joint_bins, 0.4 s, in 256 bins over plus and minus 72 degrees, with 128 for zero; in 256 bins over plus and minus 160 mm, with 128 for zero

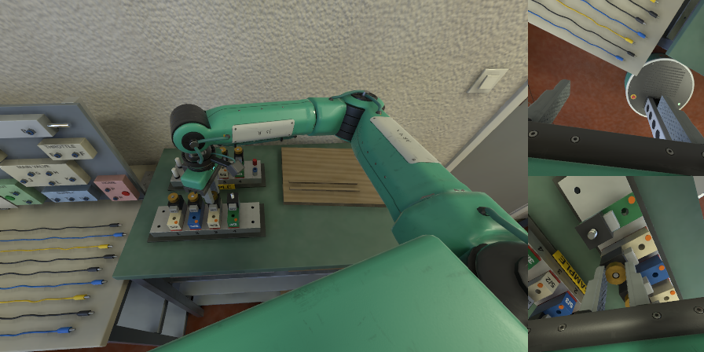R joints 83 21 -83 111 -94 96 35, 474 -6 116, 0 0 -100, -82 58 0, 23. L joints 7 100 17 123 112 -104 36, 383 449 289, 0 0 -100, 0 -100 0, 110. Torso joints 616. Base. Head -20 49. Camera 128 -25 555, 62 -23 -75, -34 -94 0

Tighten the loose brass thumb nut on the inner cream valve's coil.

127 128 129 128 128 129 218 0 128 128 128 128 128 128 128 255 127 128 128 128 128 128
